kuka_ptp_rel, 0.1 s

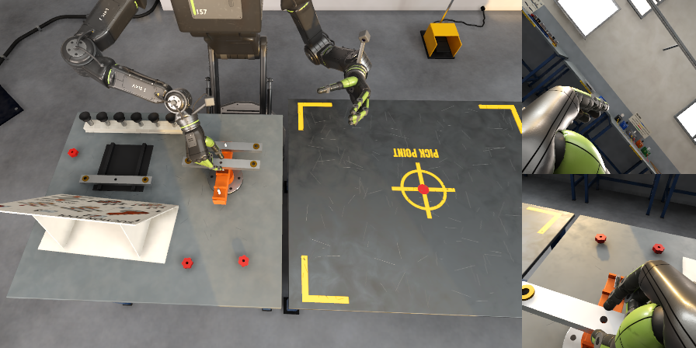R joints 78 29 -100 101 33 -48 110, 524 25 123, 2 51 -86, 100 -4 0, 13, tips 16 28 124, 16 67 125, 7 45 63, -10 43 56, -22 42 51. L joints -6 23 35 120 89 -38 39, 456 356 341, 61 -78 13, -76 -62 -17, 96, tips 15 12 123, 21 -106 124, 4 -106 125, -13 -107 122, -28 -104 102. Torso joints 411. Base. Camera 989 200 965, -45 -4 -89, -5 100 -3

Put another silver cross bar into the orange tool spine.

R: PTP_REL {A1 -0.31, A2 -0.14, A3 0.00, A4 -0.31, A5 -0.27, A6 0.16, A7 0.02}
R: GRIP(0.0)
